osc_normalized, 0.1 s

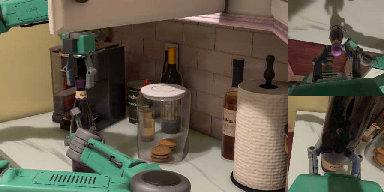R 482 -61 98, 54 79 -29, 83 -56 0, 67. L 476 -68 268, -1 0 -100, 28 -96 -1, 49. Base. Camera -184 -992 560, 67 69 -28, 71 -70 -1

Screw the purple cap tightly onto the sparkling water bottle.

[0.000, 0.000, 0.000, 0.000, 0.000, 0.000, 0.02, 0.001, 0.000, -0.002, 0.000, 0.001, 0.164, 0.85, 0.000, 0.000, 0.000]
